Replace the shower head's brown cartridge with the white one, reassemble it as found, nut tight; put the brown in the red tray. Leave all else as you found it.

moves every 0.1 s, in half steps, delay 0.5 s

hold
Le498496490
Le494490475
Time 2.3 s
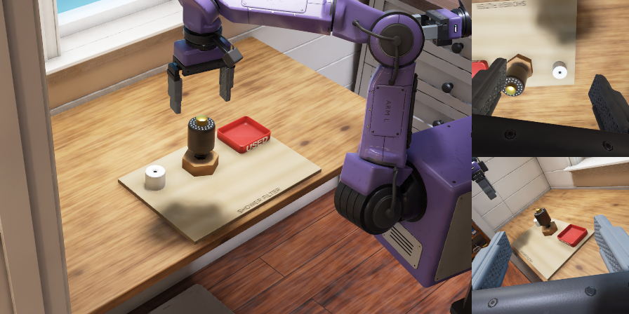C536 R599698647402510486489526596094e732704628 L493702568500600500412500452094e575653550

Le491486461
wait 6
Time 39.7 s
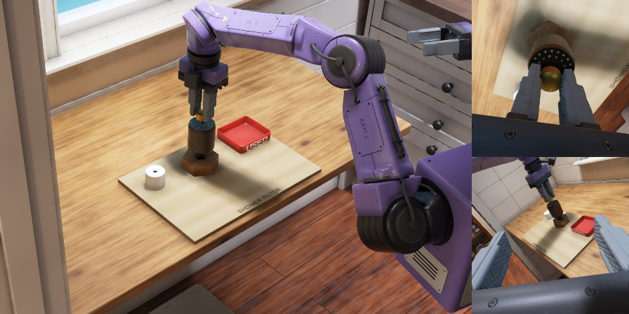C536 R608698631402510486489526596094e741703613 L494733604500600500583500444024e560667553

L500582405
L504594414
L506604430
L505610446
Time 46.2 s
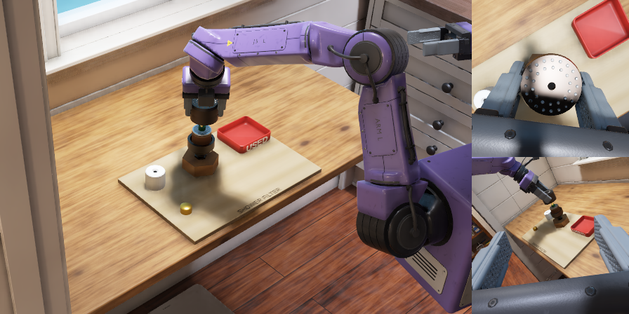C536 R607698631402510486489526596094e741704613 L496730605498591541600500505058e568657543

L539620493
L522592496
L508558497
L502534498
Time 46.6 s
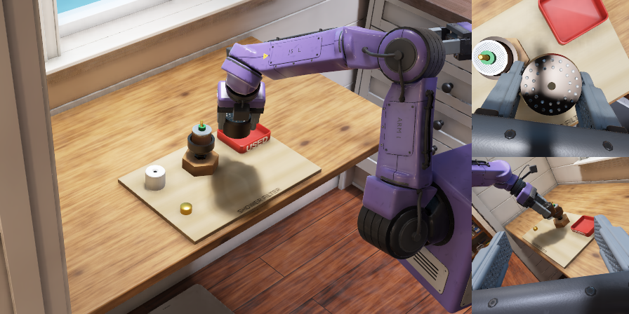C536 R608698632402510486489526596094e741704613 L514739602497591541600501505058e580654539

L500518498
hold
hold
L500502500
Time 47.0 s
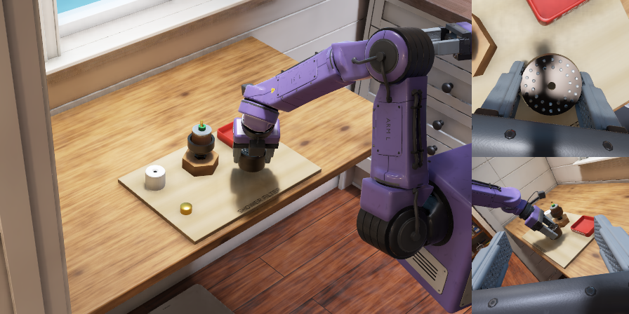C536 R608698632402510486489526596094e741704613 L522759601498591541600500505058e575655540

hold
hold
L500502500500500500519
hold
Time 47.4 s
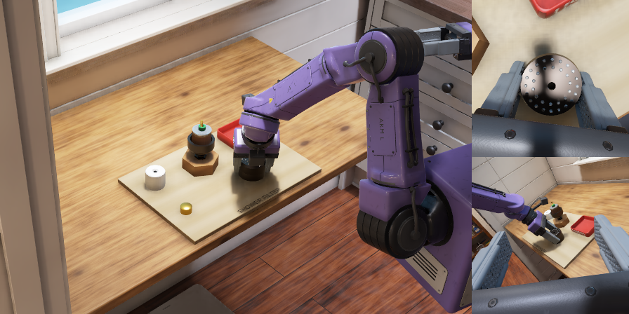C536 R608698631402510486489526596094e741704613 L522764601498591541600500505058e572656541

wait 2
L500494500
L500482500
L500462500
L500440500
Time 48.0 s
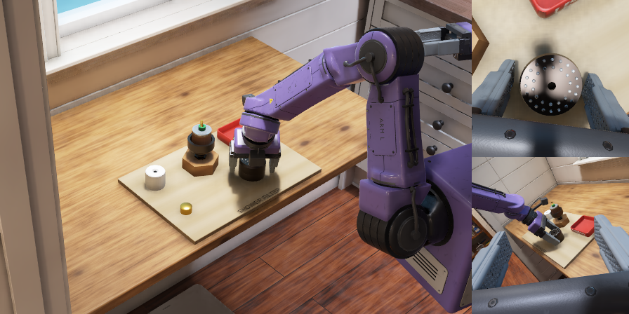C536 R607698632402510486489526596094e741704613 L522764601497591541600501505077e572656541

L494414501500496500489
L482388503500486498500
L459376507498478498490e534488476
L429378510498472498500e509496490
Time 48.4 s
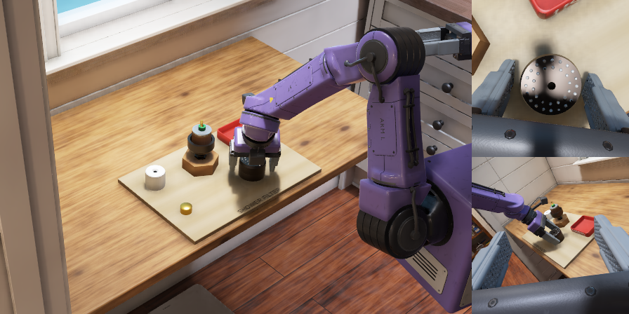C536 R607698632402510486489526596094e741704613 L522763601498591541600500505077e572656541

L401398515498472500489e475504510
L377424519500472500500e450514529
L377456519500474500495
L395486516500478500500
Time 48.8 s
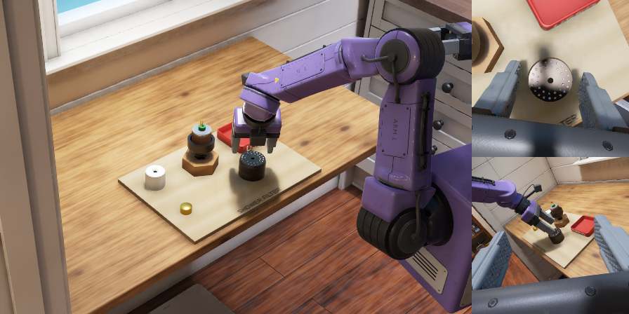C536 R608698631402510486489526596094e741704613 L521748601496591541600500509056e579653537

L429506510500484502500
L463510506
hold
hold
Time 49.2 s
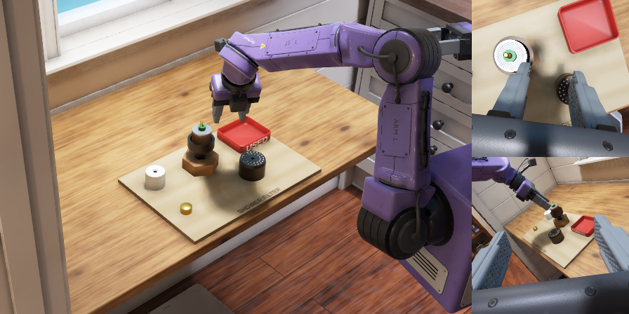C536 R608698631402510486489526596094e741704613 L505731604490591539597500525040e578654537

hold
hold
L500522500
L500542500
